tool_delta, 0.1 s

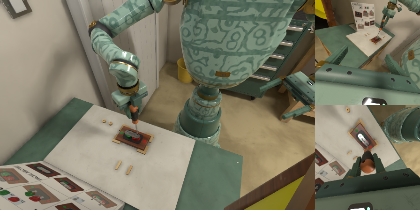R -94 479 386, 0 100 1, 77 0 64, 33. L 388 403 368, -90 39 -20, -24 -5 97, 110. Base. Camera 709, -1 75 66, 100 1 0

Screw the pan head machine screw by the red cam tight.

R501501500500500442491 L500500500
